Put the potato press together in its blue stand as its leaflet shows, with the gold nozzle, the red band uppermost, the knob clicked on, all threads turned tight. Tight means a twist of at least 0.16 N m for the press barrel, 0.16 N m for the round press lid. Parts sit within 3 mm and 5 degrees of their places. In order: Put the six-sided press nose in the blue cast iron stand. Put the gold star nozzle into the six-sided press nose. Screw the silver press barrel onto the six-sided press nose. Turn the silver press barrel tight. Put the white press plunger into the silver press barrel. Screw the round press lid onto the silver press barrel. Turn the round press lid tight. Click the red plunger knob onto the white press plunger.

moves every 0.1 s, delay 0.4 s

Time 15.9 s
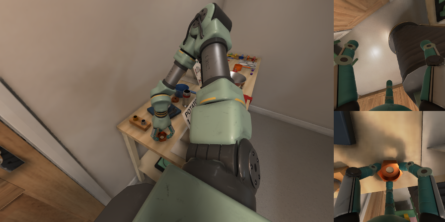C541 R492634354500600500524500403046t500471646i527516646m472516646e530516358 L425584233500600500552500585142t500582647i571459647m429459647e422475182 E441541

R504460554527503508500e529482484
R505461563521503507500e520480484
R505464567510503503500e512482486
R504468566501503500500e510492493
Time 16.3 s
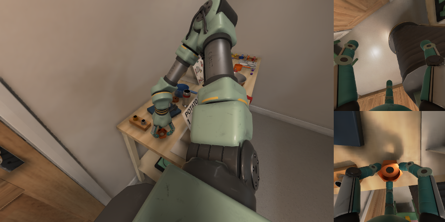C541 R492628357497600508524508403046t500471646i527516646m472516646e533511355 L425583232500600500552500585142t500582647i571459647m429459647e422475182 E441541

R503474559492503498500e509507502
R501480551487502497500e506518510
R501485545483502496500
R501494540481501495500
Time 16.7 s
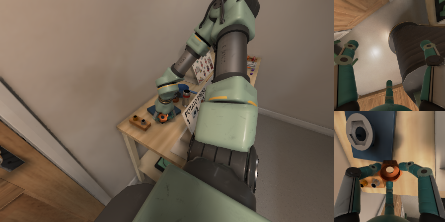C541 R493616377491594532519533408046t500471646i527516646m472516646e540505350 L425583233500600500552500585142t500582647i571459647m429459647e422475182 E441541

R500503536479501495500
R500512525483500496500
R500517513489500498500
R500513504
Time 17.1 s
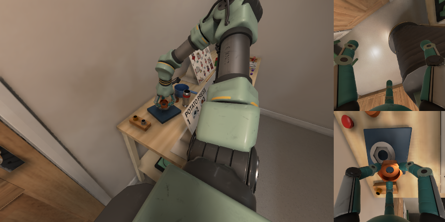C541 R494610395495598521517522404046t500471646i527516646m472516646e543508352 L425583233500600500552500585142t500582647i571459647m429459647e422475182 E441541

hold
hold
R501498498
hold
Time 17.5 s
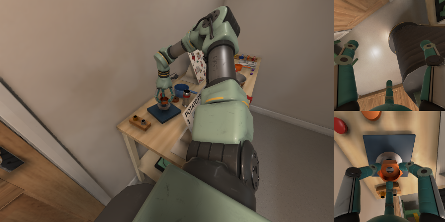C541 R495613404500600501516501401046t500471646i527516646m472516646e536518358 L425583232500600500552500585142t500582647i571459647m429459647e422475182 E441541

hold
R500500499
R500501499
R499503499500499500500
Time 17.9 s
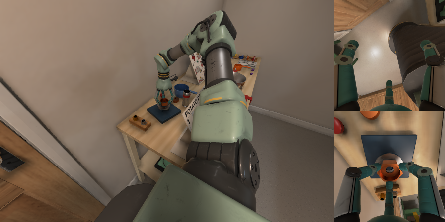C541 R494615405500600500516500401046t500471646i527516646m472516646e536520359 L425583232500600500552500585142t500582647i571459647m429459647e422475182 E441541

R499504499
R499505499
R499506499
R500506499
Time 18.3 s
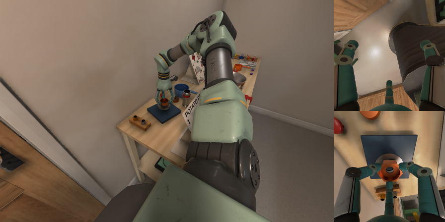C541 R495615405500600500516500401046t500471646i527516646m472516646e536520359 L425583232500600500552500585142t500582647i571459647m429459647e422475182 E441541

R501506498
R501504498
hold
hold
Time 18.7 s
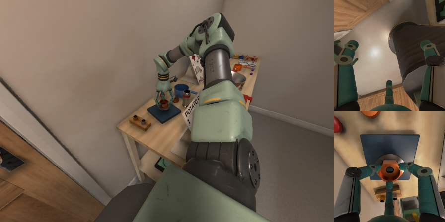C541 R494617405500600500517500402046t500471646i527516646m472516646e535522360 L425583232500600500552500585142t500582647i571459647m429459647e422475182 E441541

hold
Rt500508497i489493496m512493496
Rt500501500i499499500m501499500
Rt500499500i501501500m499501500
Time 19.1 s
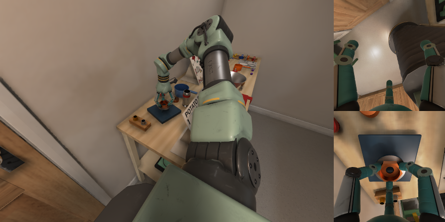C541 R494619405500600500517500402046t500471646i527516646m472516646e535523361 L425583232500600500552500585142t500582647i571459647m429459647e422475182 E441541

R500497499t500498500i502502500m498501500
R500490498501500501500t500497500i503502500m497502500
R499481497505499502500t500494500i504502500m496502500
R490471491514497505500
R480468483523495508500t500496500m498501500
R467472474527493509500
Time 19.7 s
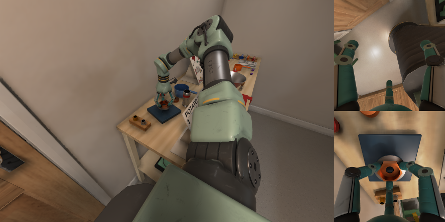C541 R494619405500600500517500402051t500468646i529517646m471517646e535523361 L425583232500600500552500585142t500582647i571459647m429459647e422475182 E441541

R459479469526491508500
R451488465519489506500
R444495462510487501500e459485495
R440502462499487496500e462506507
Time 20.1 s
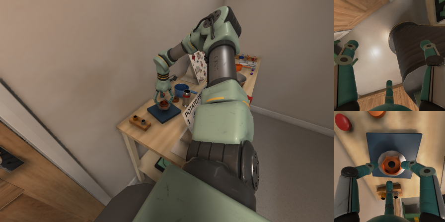C541 R491613404496599512519512403060t500463647i533519646m467519646e538516357 L425583232500600500552500585142t500582647i571459647m429459647e422475181 E441541

R442508464488488491500e458522515
R449514469479489488500
R459519475475491488500
R470521481476493491500
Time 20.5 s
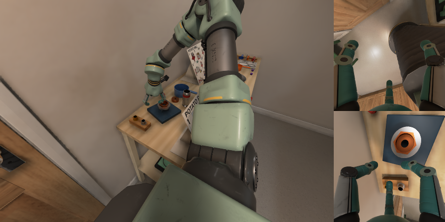C541 R476607395486593535529537412061t500462647i533519646m467519646e529503351 L425583233500600500552500585142t500582647i571459647m429459647e422475182 E441541

R483520488482496494500
R493515494489498497500
R499508497
R500502498498500500500
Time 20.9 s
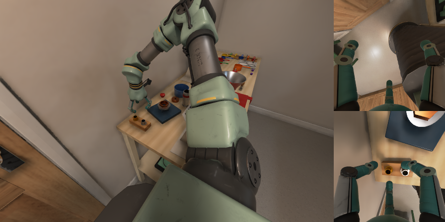C541 R459612384495598517543518412061t500462647i533519646m467519646e515510355 L425583233500600500552500585142t500582647i571459647m429459647e422475182 E441541

hold
hold
hold
R499504500t500503500i497498500m503498500
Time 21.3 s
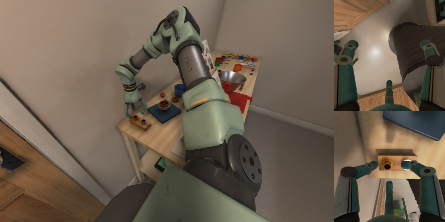C541 R455618381500600500547500412061t500462647i533519646m467519646e509518358 L425583232500600500552500585142t500582647i571459647m429459647e423475182 E441541

R498510500t500512500i490494500m510494500
R497516500t500503499i496498499m504498499
R497518500t500508498i489494497m511494497
R498517499t500504500i496498500m504498500
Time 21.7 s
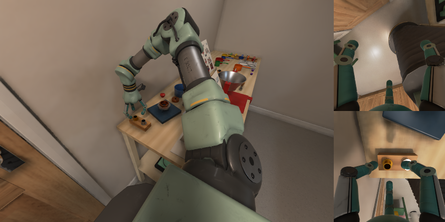C541 R455618381500600500547500412061t500462647i533519646m467519646e509518359 L425583232500600500552500585142t500582647i571459647m429459647e422475182 E441541

R499513499t500503501i498499501m502499501
R500508498i502501501m498501501
Rt500505499i493495498m507495498
Rt500501500i499499500m501499500
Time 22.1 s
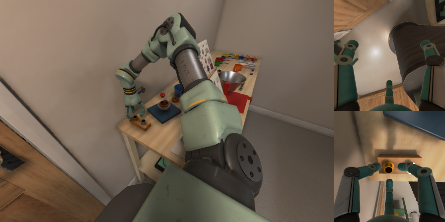C541 R454623381500600500547500412041t500470645i524514645m476514645e506521359 L425583232500600500552500585142t500582647i571459647m429459647e422475182 E441541

Rt500505498i494496498m506496498
Rt500498501i502502502m497502502
Ri502502501m498502501
Rt500502501i498499501m502499501
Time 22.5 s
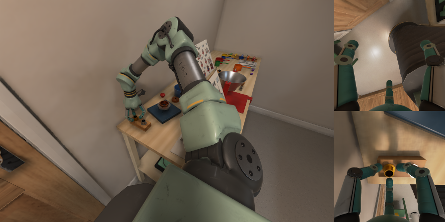C541 R454626381500600500547500412034t500475646i521512645m479512645e505523360 L425583232500600500552500585142t500582647i571459647m429459647e422475182 E441541

Rt500505500
R500498499
Rt500505500i496498500m504498500
Rt500505500i497498500m503498500
Rt500505500i497498500m503498500
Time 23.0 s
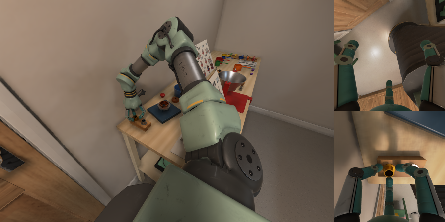C541 R454626381500600500547500412032t500476647i520512646m480512646e505524360 L425583232500600500552500585142t500582647i571459647m429459647e422475182 E441541

Rt500505500i496498500m504498500
Rt500502499i498499499m502499499
Rt500505497i493496496m507496496
Rt500509495i488493493m512493493
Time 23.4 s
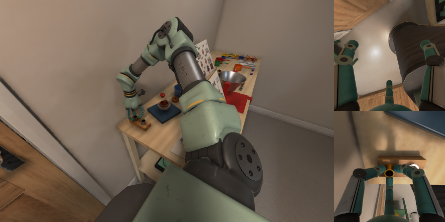C541 R454626381500600500547500412021t500482647i516510646m484510646e505524360 L425583232500600500552500585142t500582647i571459647m429459647e422475182 E441541

Rt500510495i487492493m513492493
hold
R501497499
R501489499i489493494
R501480499501499500500
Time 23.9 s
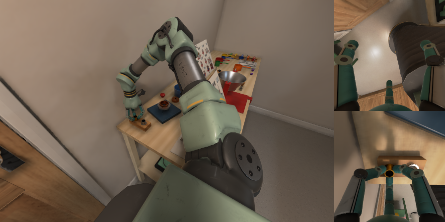C541 R454626381500600500547500412018t500484646i515509646m485509646e505524360 L425583232500600500552500585142t500582647i571459647m429459647e422475182 E441541

R504473500505498502500
R510470502511496504500
R522470508520493506500
R534470515526488508500e539462485
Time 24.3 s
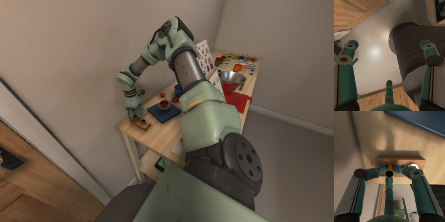C541 R454625382500600500547500412018t500484646i514509646m485508646e505523360 L425583232500600500552500585142t500582647i571459647m429459647e422475182 E441541

R547470522528482507500
R554472525525477504500
R555476527515476498500e544478485
R552480527505477493500e537488489
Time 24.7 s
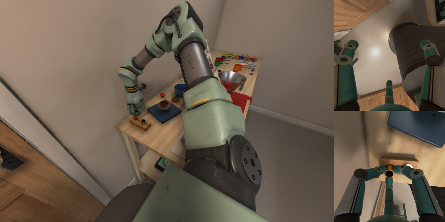C541 R458616384495599513551514415018t500484646i514509646m485508646e511515357 L425584232500600500552500585142t500582647i571459647m429459647e423475182 E441541

R547484528496480490500e534501497
R541489525489483489500e537519507
R537494522484486489500e533532514
R533499519481487489500i489492494m513494493e520537518
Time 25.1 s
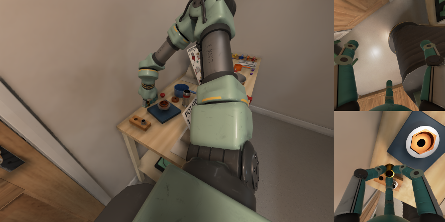C541 R473608393485593535568535436018t500484646i514509646m485508646e527505352 L425583233500600500552500585142t500582647i571459647m429459647e422475182 E441541

R527507516479489489500e501536519
R520513512480491490500e485531519
R512518506486494493500e482524515
R506516501e487516510
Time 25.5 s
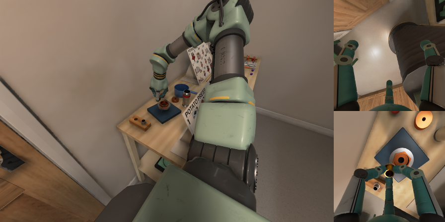C541 R487605401491597522582519447018t500484646i514509646m485508646e540508353 L425584233500600500552500585142t500582647i571459647m429459647e422475182 E441541

R502510499e494509505
R501504498500500500500e497505502
Re498502501
hold
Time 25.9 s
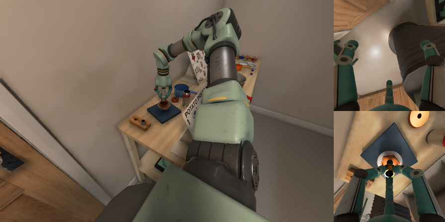C541 R494610404500600501588501453018t500484646i514508646m485508645e539519358 L425584232500600500552500585142t500582647i571459647m429459647e422475182 E441541

hold
hold
R500500499
R500502499
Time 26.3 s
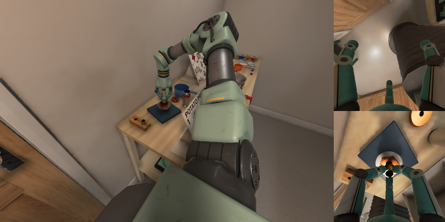C541 R494612405500600500588500453018t500484646i514508646m485508645e538520359 L425583232500600500552500585142t500582647i571459647m429459647e422475182 E441541

R500503499
R500504498
R500504498
R500505498
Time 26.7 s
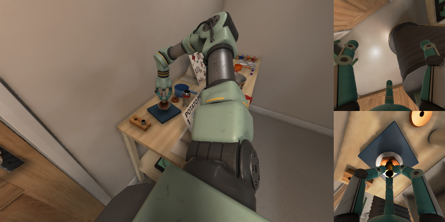C541 R494613405500600500588500453018t500484646i514508646m485508645e538521359 L425584232500600500552500585142t500582647i571459647m429459647e422475182 E441541

R501505498
R501505499
R501505499
R500504499
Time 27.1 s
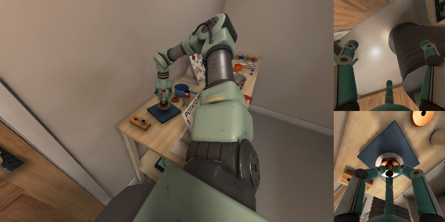C541 R494614405500600500588500453018t500484646i514508646m485508645e537522360 L425584232500600500552500585142t500582647i571459647m429459647e422475182 E441541

R500504498
R500504498
R501503498
hold
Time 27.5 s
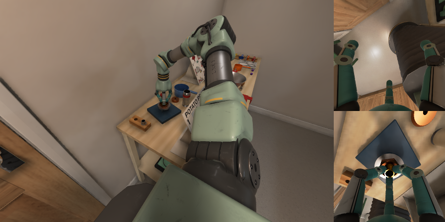C541 R494617405500600500588500453018t500484646i514508646m485508645e537523360 L425584232500600500552500585142t500582647i571459647m429459647e422475182 E441541

hold
Rt500506497i493495496m508496496
Rt500502499i498499499m502499499
Rt500499500i501501500m499501500
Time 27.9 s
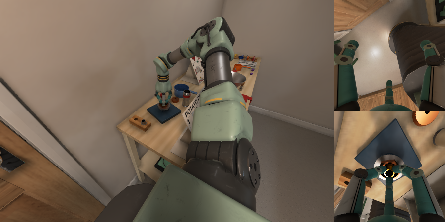C541 R494618405500600500588500453017t500484646i514508646m485508645e537524361 L425584232500600500552500585142t500582647i571459647m429459647e422475182 E441541

R501498499t500497500i502501500m498501500
R501491498t500496500i503502500m497502500
R502483499502499500500t500493501i506503501m495503501
R508475501510494500500t500482501i516508501m485510501
R516471505518489500500t500481501i518509501m483510501
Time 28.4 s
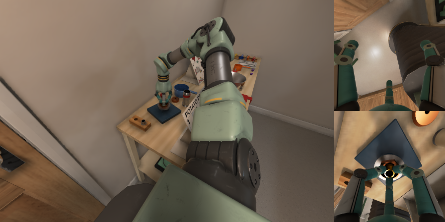C541 R494618405500600500588500453019t500483646i515509645m484509645e537524361 L425584232500600500552500585142t500582647i571459647m429459647e422475182 E441541

R527470509524481499500t500486500i513507500m487508500
R535470513526475497500i507504500m494504500
R542472517523468494500m498501500
R545473519517464491500
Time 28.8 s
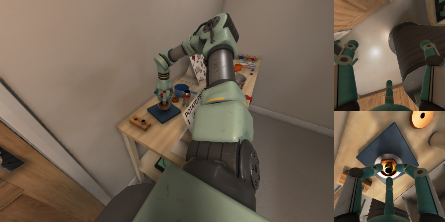C541 R495614405500600505590502456041t500471647i524514646m476514646e538521359 L425584232500600500552500585142t500582647i571459647m429459647e422475182 E441541

R546476521507464489500
R544479521499466488500
R542484521491469489500
R540488521485472490500e505523510
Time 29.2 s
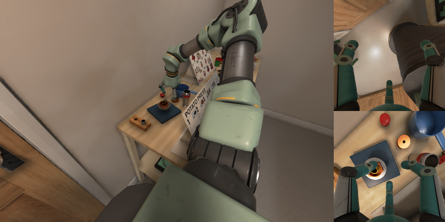C541 R506605411498595531599508485062t500461647i534519646m467519646e550513352 L425584232500600500552500585142t500582647i571459647m429459647e422475182 E441541

R536493519480475492500e496532519
R531501517478479494500e485537524
R524508512480483497500e477534526
R515512507485489498500e477528521
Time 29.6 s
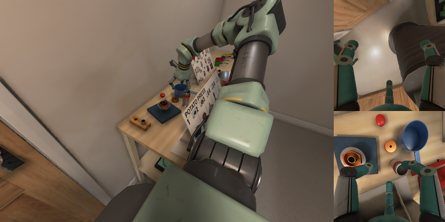C541 R520599418497595530597496522062t500461647i534519646m466519646e559512348 L425584233500600500552500585142t500582647i571459647m429459647e422475182 E441541

R508512502490493499500e481520515
hold
hold
hold
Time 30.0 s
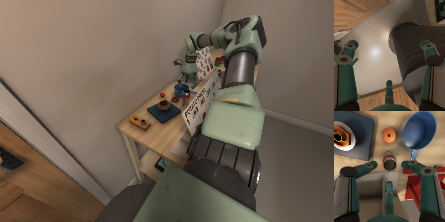C541 R530600423499600506589498545062t500461647i534519646m466519646e556522354 L425583232500600500552500585142t500582647i571459647m429459647e422475182 E441541

hold
hold
R500505499
R499512499
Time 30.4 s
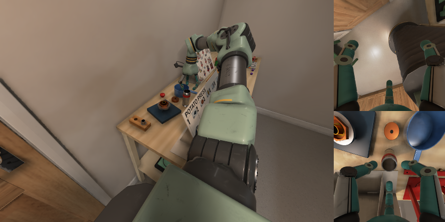C541 R531602423500600500587500549062t500461647i534519646m466519646e552527358 L425583232500600500552500585142t500582647i571459647m429459647e422475182 E441541

R499520499
R499523499
R500522499
R500518499
hold
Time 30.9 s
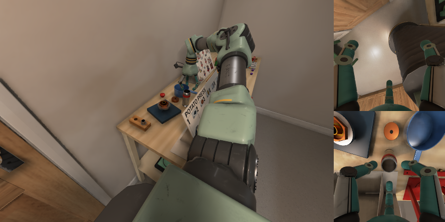C541 R531604424500600500587500549062t500461647i534519646m466519646e552527358 L425583232500600500552500585142t500582647i571459647m429459647e422475182 E441541

R501504498
hold
hold
hold
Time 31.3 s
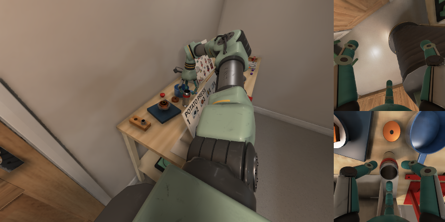C541 R531611424500600500587500549062t500461647i534519646m466519646e551532359 L425583232500600500552500585142t500582647i571459647m429459647e422475182 E441541

hold
R500498498
hold
R500497497
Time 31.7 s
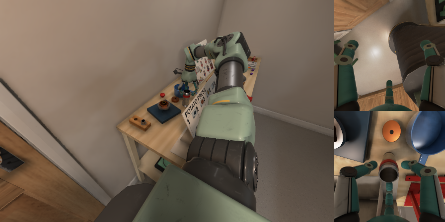C541 R531613424500600500587500549062t500461647i534519646m466519646e551533360 L425583232500600500552500585142t500582647i571459647m429459647e422475182 E441541

R500497497
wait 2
Rt500504500i497498500m503498500
Rt500505500i496498500m504498500
Rt500505500m504498500
Rt500505500i496498500m504498500
Rt500505500i496498500m504498500
Rt500505500m504498500
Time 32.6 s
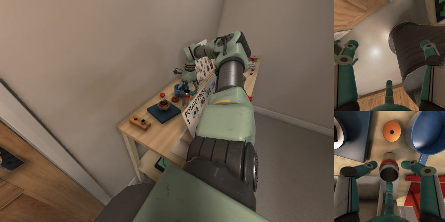C541 R531613424500600500587500549061t500461647i534519646m467519646e552532360 L425583232500600500552500585142t500582647i571459647m429459647e422475182 E441541

Rt500505500i496498500m504498500
Rt500505500m504498500
Rt500499500i496498500m499500500
Rt500501500i501500500m500499500
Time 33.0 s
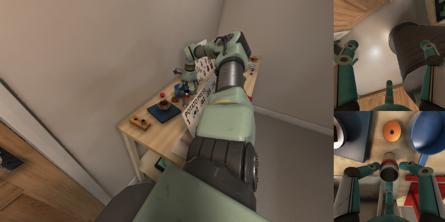C541 R531613424500600500587500549049t500468646i529516646m472516646e552532360 L425583232500600500552500585142t500582647i571459647m429459647e422475182 E441541

Rt500507497i493496497m508495497
Rt500515495i486492494m517490493
Rt500518493i480489491m522487490
R500497498
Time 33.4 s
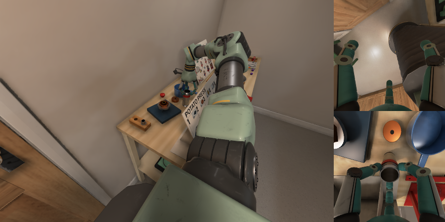C541 R531613424500600500587500549044t500471647i525515646m473516647e552532360 L425583232500600500552500585142t500582647i571459647m429459647e422475182 E441541

R499490497502499500500m520487491
R496482495505496500500
R488472491510489500500e513472486
R479466485515481500500e517463480
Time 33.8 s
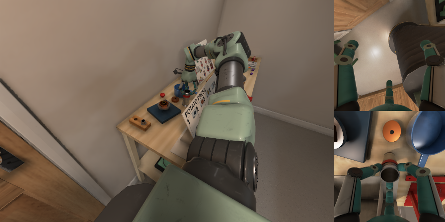C541 R531613424500600500587500549040t500473646i524514646m475515646e552532359 L425583232500600500552500585142t500582647i571459647m429459647e422475182 E441541

R470462479518472498500
R464462475517465496500
R461463474513460493500
R459465475507457491500
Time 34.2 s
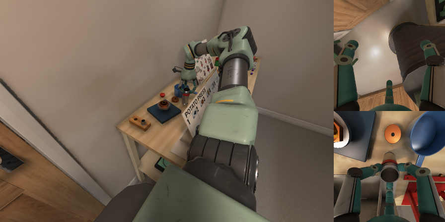C541 R528608423500600506584497554040t500473646i524514646m475515646e554529357 L425583232500600500552500585142t500582647i571459647m429459647e422475181 E441541

R458468477500456491500
R457471477494457491500
R457475477489461492500
R459481478485466493500
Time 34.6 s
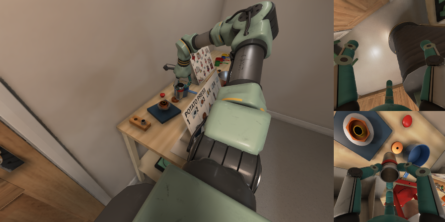C541 R517596417499597524557481580040t500473646i524514646m475515646e558515350 L425583232500600500552500585142t500582647i571459647m429459647e422475182 E441541

R464492480484473495500
R471504484484480497500
R482513490489487499500
R492515495493493500500
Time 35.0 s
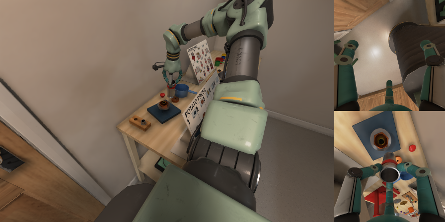C541 R503588409499599517513483598040t500473646i524514646m476515646e551508349 L425583232500600500552500585142t500582647i571459647m429459647e422475182 E441541

R498511497
R501505498m519486490
hold
hold
